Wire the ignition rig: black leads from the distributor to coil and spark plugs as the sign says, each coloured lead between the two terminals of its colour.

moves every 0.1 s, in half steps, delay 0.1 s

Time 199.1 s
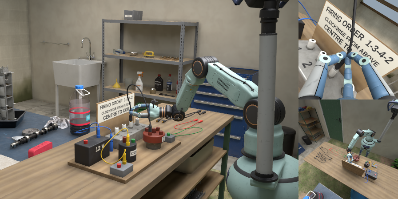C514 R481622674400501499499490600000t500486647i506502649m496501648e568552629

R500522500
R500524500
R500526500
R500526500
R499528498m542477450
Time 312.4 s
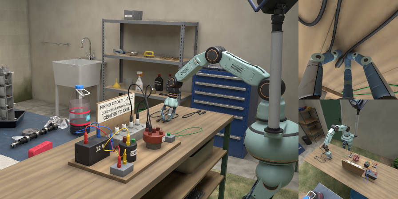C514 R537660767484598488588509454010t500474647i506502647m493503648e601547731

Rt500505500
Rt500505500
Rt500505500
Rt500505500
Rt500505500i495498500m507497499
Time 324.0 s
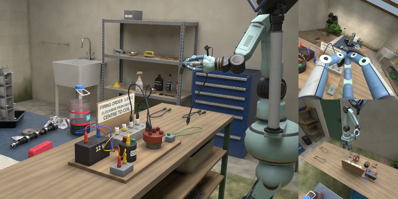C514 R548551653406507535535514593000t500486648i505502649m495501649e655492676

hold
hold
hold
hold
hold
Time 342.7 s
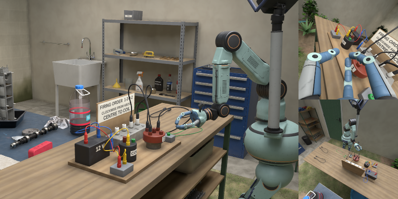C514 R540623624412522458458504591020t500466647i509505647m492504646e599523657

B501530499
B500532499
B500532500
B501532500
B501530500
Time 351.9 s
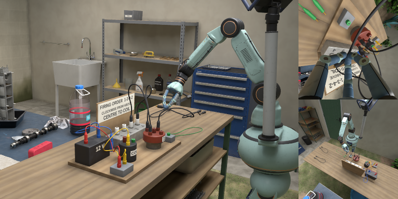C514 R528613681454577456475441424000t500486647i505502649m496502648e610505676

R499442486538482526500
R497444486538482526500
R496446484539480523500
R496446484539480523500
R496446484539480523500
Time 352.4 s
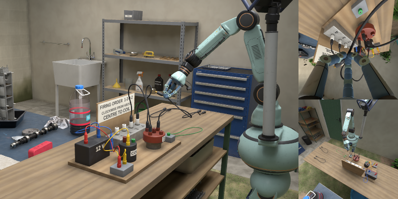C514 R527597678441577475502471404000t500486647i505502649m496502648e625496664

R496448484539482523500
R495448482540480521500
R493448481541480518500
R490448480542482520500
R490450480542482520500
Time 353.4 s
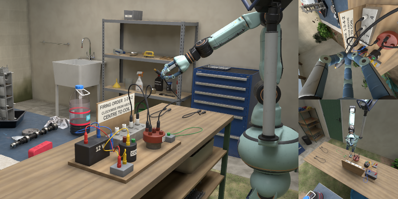C514 R521568668419558505533553422000t500486647i505502649m496502648e647491654

R463460465547482512500
R458466463547484510500
R455472462546486508500
R453476460547488505500
R449482457549490505500
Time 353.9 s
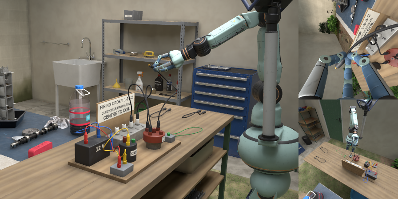C514 R510558659412546516536583458000t500486647i505502649m496502648e642491655

R447488458550490502500
R445494459551492499500
R444500460551494499500
R444506460549496498500
R442514462550500496500
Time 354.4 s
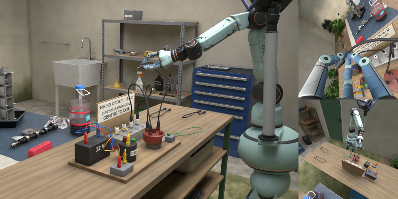C514 R495555648411535528538592504000t500486647i505502649m496502648e626494650

R444524466549502494500
R451536472548504490500
R455548479549506488500
R463556487548508486500
R470560494547508482500
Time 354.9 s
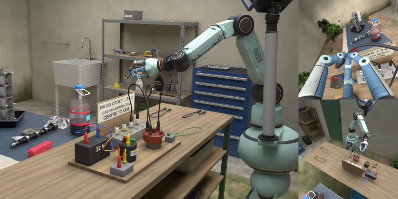C514 R481563641415527545547577543000t500486647i505502649m496502648e605504640

R477564500546510480500
R480566503544512481500
R481570507543514479500
R483570511543514479500
R484574515541516478500
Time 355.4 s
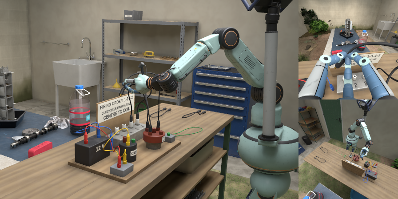C514 R475580641425519564565543563000t500486647i505502649m496502648e587520630

R485574521539518479500
R486572536539522479500
R487568550537526479500
R493566548530524482500
R498568539522518485500
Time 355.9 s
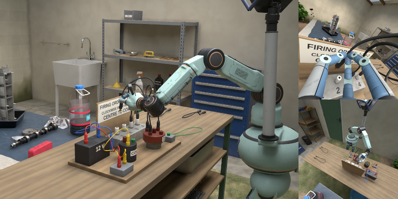C514 R471599650443506582582504557000t500486647i505502649m496502648e572544625

R500558522513510489500
R500546506506504493500
R500528500
hold
hold
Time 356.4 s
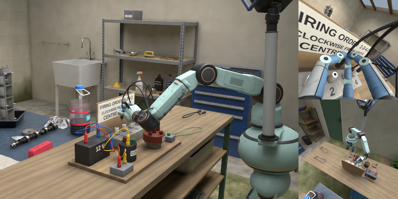C514 R471613655451501587587490549000t500486647i505502649m496502648e566560625

hold
hold
hold
hold
hold
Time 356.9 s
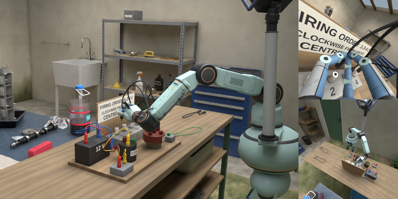C514 R471613655451501587587490549000t500486647i505502649m496502648e566560625

R508508505495500493500
R514516509492500490500
R512518508492500490500
R506518504493500492500
hold
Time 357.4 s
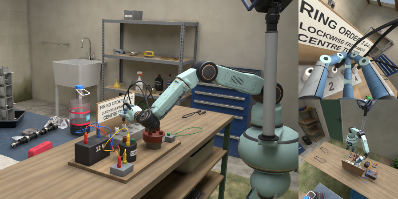C514 R473617657451509587586488550000t500486647i505502649m496502648e566557625

hold
hold
R500500500
R501506502498500501500
R501510504
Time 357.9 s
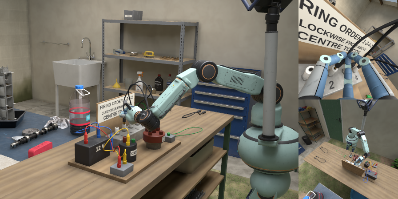C514 R473618657451510587586488550000t500486647i505502649m496502648e566556626

R501510504
R500510500
R499512498
R500512500
hold
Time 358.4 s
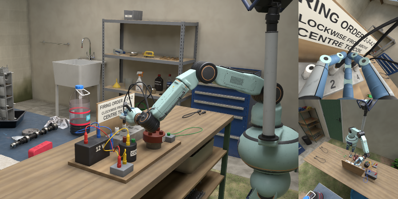C514 R473620657451511587586488550000t500486647i505502649m496502648e566558626

hold
R498500501500500500500
hold
R500502500
hold
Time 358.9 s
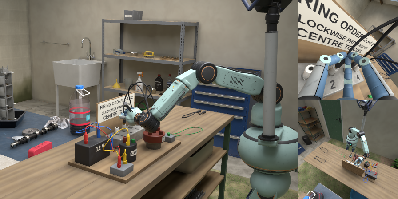C514 R473620658451510587586489550000t500486647i505502649m496502648e566558626

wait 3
R500504500499500498500
R498506501
R498510501
R500514500
R500516500
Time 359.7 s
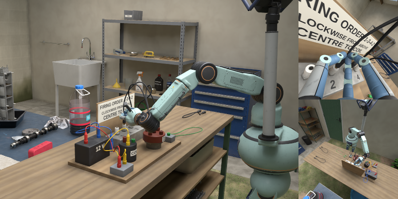C514 R473620658451510587586489550000t500487647i505502649m496502648e566558626

R499520498
R498520501
R500522500
R500524500
R498526501
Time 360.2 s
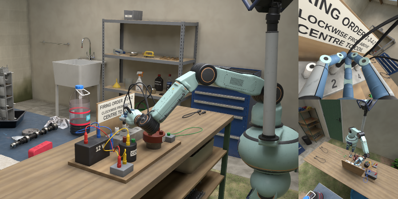C514 R473622657451510587586489550000t500487647i505502649m496502648e565560626

R498530501t500537471
R498534501
R498532501
R498536501
R496504500499500498500
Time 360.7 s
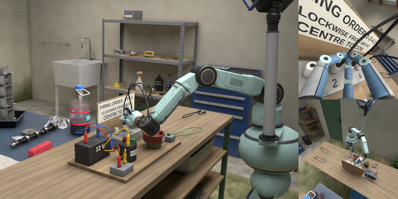C514 R474623658451509587586490550000t500487647i505502649m497502648e565562625

R496502500499500496500
hold
hold
R500510500
hold
R500510500499500496500t500516489i471484474m527485475
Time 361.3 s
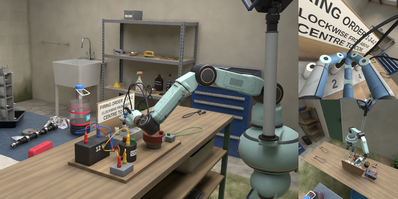C514 R473623658451509587586489549000t500487647i505502649m497502648e565561625

Rt500483499i505504500m494504500
Rt500483499i505504499
Rt500483500i502503498m495504499
hold
Rm496500499
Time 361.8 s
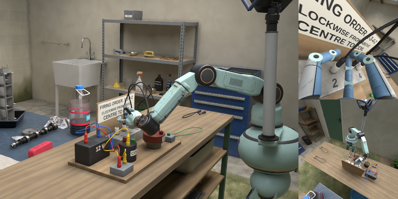C514 R473624658452510587586488549019t500468646i510506648m493506646e565561626

Rm495499500
Rm495498501
Rm496498502
Rm498497502
Rm499497502
Rm501496502
Rm501496501
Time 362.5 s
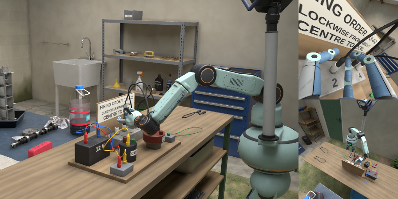C514 R473624658452511587586488549022t500466646i510506647m491505648e565561626

R502498493m502497499
R512490470m501497497
R520480441m499499497
R522466419m499501497
R526454406500500500500m499502500
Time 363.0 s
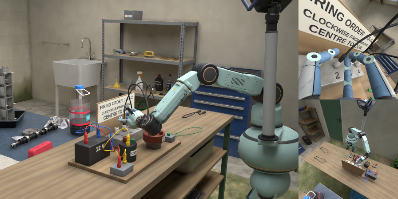C514 R476621649451511587586488550019t500466646i509505647m492502646e567559622

R536444409m500502501
R548438419
R561432431m500501501
R571434445
R583436455
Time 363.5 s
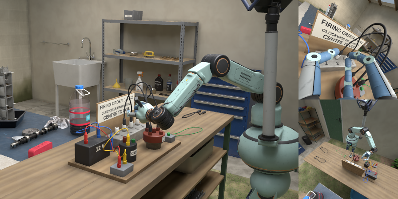C514 R489604626451511586586488550020t500466646i509505647m491505647e576547611

R593448468
R602462482
R608474501500504500500
R604482526497514499500
R598488548494526496500
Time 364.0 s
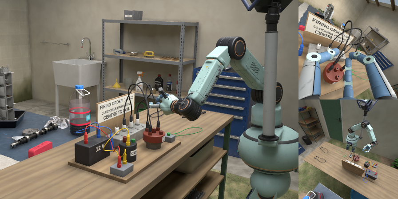C514 R516593621452511587586488549020t500466646i509505647m491505647e591528608

R585490564489538494500
R575490576485548495500
R564490582483552496500
R557490585484552498500
R548492584484552498500
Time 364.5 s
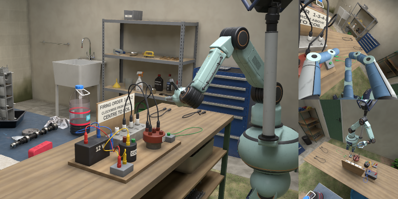C514 R539590640487524596598489516020t500466646i509505647m491505647e596517617

R541494583483552500500
R537494580484552502500
R537496578484550504500
R535498579484550504500
R530500576485548506500
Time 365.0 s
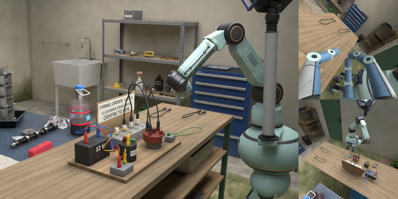C514 R551589661531539587595489471020t500466646i509505647m491505647e595513632

R527502575486548508500
R529506575487550510500
R527508575488550509500
R524508574489548511500
R523512570490546513500
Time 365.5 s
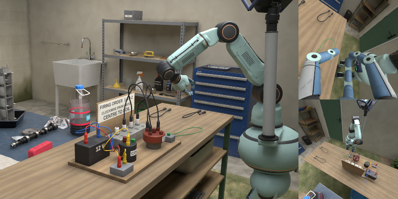C514 R560591681562552558573489432020t500466646i509505647m491505647e594511649

R523514570492548514500
R521514571492548514500
R519516572493546516500
R519518570495546515500
R520520567497548514500
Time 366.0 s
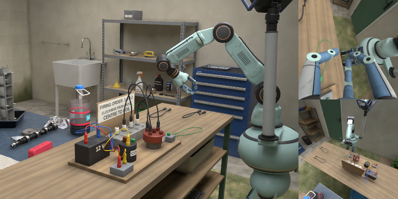C514 R567595700573565522537491407020t500466646i509505647m491505647e594512666

R518522568498548516500
R518522568500548517500
R518522568502548516500
R518522568502546516500
R518524568504546516500
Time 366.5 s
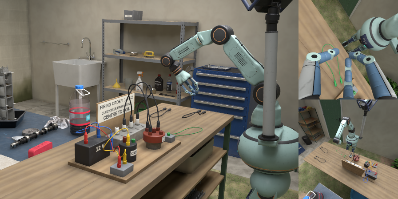C514 R572602717564576489492492401020t500466646i509505647m491505647e597516682

R519522566506548515500
R519522566508548514500
R520522567508548516500
R520524567510548515500
R522524567511548513500
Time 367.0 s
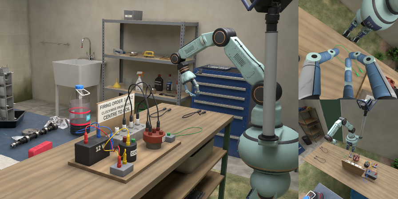C514 R576608735542585469449493414020t500466646i509505647m491505647e603519697

R519522566511546511500
R519522566513546510500
R520524567514548509500
R520524567516548509500
R522524567516546507500
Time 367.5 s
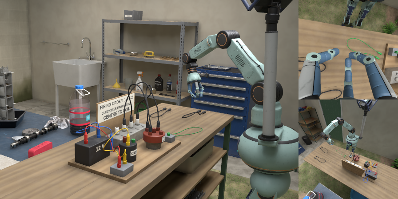C514 R581615754518592465417495445020t500466646i509505647m491505647e611522708

R520526567515548505500
R519526570517548504500
R521526571519548504500
R523528575518548502500
R521528576517546500500
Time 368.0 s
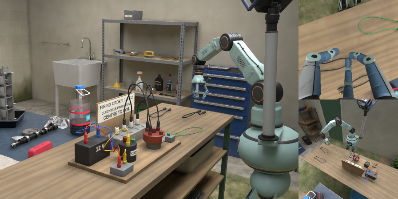C514 R587622773500597476401497487020t500466646i509505647m491505647e618526716

R520530578516548498500
R521530582518548495500
R522532584518548495500
R522536584517548493500
R524542589516546492500
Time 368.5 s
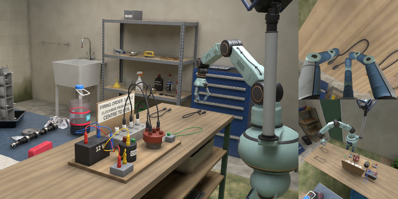C514 R592631796496600491405499532020t500466646i509505647m491505647e621536725

R523548592514546492500
R520552580512540491500
R514554559510530492500
R506550532
R502540510
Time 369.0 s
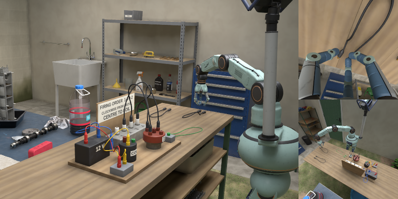C514 R598644817502600502423501563020t500466646i509505647m491505647e622558735

R501522502502500499500
hold
hold
hold
hold
hold
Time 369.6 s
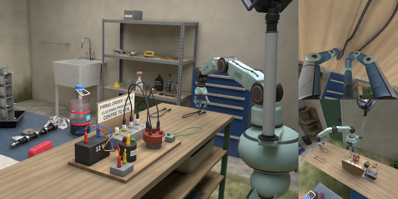C514 R598648818503600503423500564020t500466646i509505647m491505647e622562737

hold
R502510499499500503500
R506522500495500504500
R507532502493500505500
R506536500494500507500
R504530499496502506500
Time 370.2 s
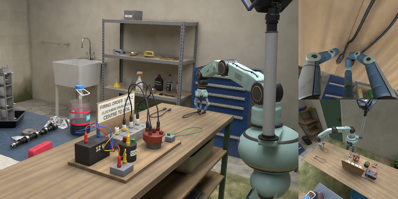C514 R599654818499600499423500564020t500466646i509505647m491505647e623566738

R502520499497502503500
R500512500
hold
hold
hold
hold
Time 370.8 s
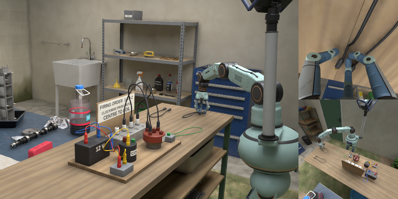C514 R599658817497600497423500564020t500466646i509505647m491505647e624570739

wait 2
R500502500t500504500i496498500m505497500
R501504502
Rt500504500i495498500
Rt500504500
Rt500504500
Rt500504501i497499499
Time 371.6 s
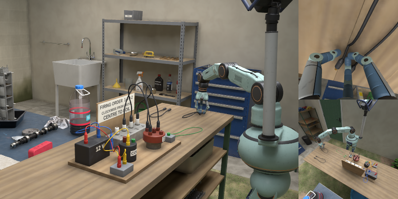C514 R600658818497600497423500564013t500472646i506503648m493503648e624571739

Rt500504501
Rt500505500
Rt500506500
Rt500506500
Rt500506500
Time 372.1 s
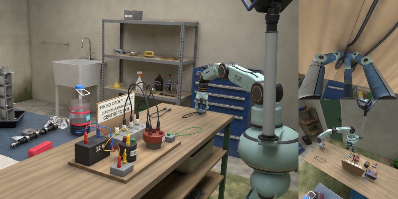C514 R599658818497600497423500564007t500479647i506503648m493503648e624571739

Rt500506500i494497499m507497499
Rt500506500
Rt500507499
Rt500508499
Rt500505498
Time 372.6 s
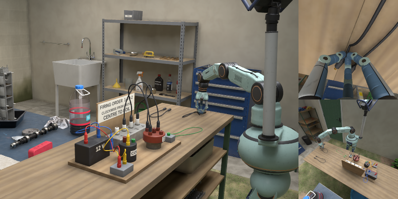C514 R600658818497600497423500564002t500485648i505501649m494503650e624571739

Rt500518490i478488484m524487483
Rt500531480i463480465m538478463
Rt500539470i456476447m545474445
hold
Rm544475447
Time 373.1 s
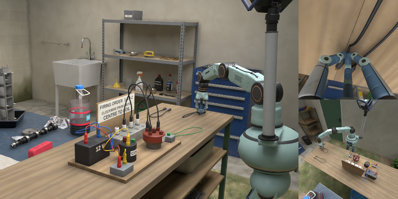C514 R599658817497600497423500564000t500487648i505501649m495502649e624571739

hold
hold
R500470500
R500436500503500501500
R499406498505500502500
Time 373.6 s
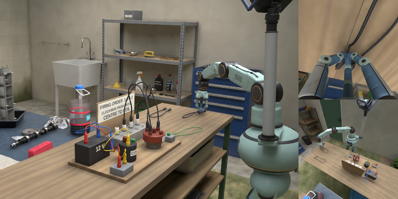C514 R599654818497600498423499564000t500487648i505501649m495502649e624569739

R499392496507500502500
R499384492507500502500
R497384486507500502500
R497382480508498503500
R494386474508498503500
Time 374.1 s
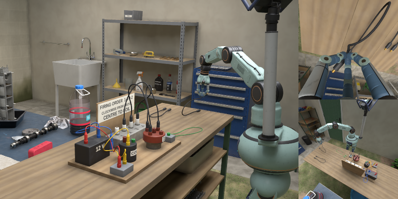C514 R599623815495600505423493564000t500487648i505501649m495501649e625546732

R495388470508498503500
R493388466509498501500t500536473i458477451m542477451
R494390464509496501500t500531479i462479462m538479462
R493388460511492500500t500526484i467482471m533482471
R491392454514482492500t500521488i473486479m527486479
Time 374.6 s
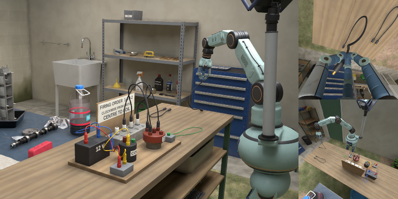C514 R597592806492599514422485560000t500487648i505501649m495502649e627523717

R489394450518470485500
R485402444517462478500
R482408438517460476500
R481418430516458475500t500523487i471484476m529484476
R480430426513458473500t500521488i473486479m527485478
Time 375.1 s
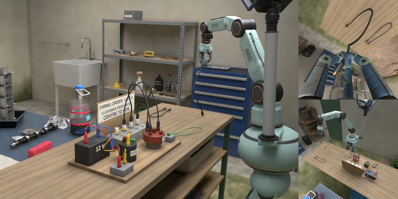C514 R594565792502595530405492531000t500486648i505502649m495502649e628506696

R479444424511456472500
R477456425508456471500
R478466427508458471500
R477472425506458472500
R477478425506456472500
